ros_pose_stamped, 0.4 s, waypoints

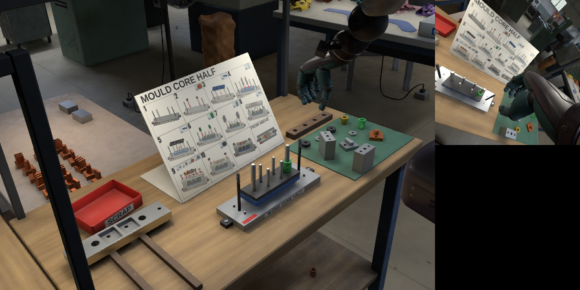R 522 6 248, 0 0 -100, 99 14 0, 33, tips 15 23 125, 21 71 125, 4 71 125, -12 71 122, -28 73 109. Base. Camera -212 664 702, 76 -41 -50, -50 -87 -6
pose: {position: {x: 0.5217, y: 0.0063, z: 0.2480}, orientation: {x: -0.657, y: -0.754, z: 0.001, w: 0.001}}
gripper: {position: 0.0330}
thumb: {thumb_x: 0.0149, thumb_y: 0.0228, thumb_z: 0.1245}
index: {index_x: 0.0210, index_y: 0.0708, index_z: 0.1253}
middle: {middle_x: 0.0036, middle_y: 0.0708, middle_z: 0.1252}
ring: {ring_x: -0.0121, ring_y: 0.0710, ring_z: 0.1217}
little: {little_x: -0.0277, little_y: 0.0730, little_z: 0.1091}
base: {forward: 0.0000, left: 0.0000, turn_left: 0.000}

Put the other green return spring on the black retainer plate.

pose: {position: {x: 0.5896, y: -0.1408, z: 0.2423}, orientation: {x: -0.713, y: -0.702, z: 0.003, w: 0.003}}
thumb: {thumb_x: 0.0149, thumb_y: 0.0229, thumb_z: 0.1245}
middle: {middle_x: 0.0035, middle_y: 0.0707, middle_z: 0.1253}
ring: {ring_x: -0.0120, ring_y: 0.0711, ring_z: 0.1217}
little: {little_x: -0.0278, little_y: 0.0731, little_z: 0.1091}
base: {forward: 0.0001, left: -0.0002, turn_left: 0.000}
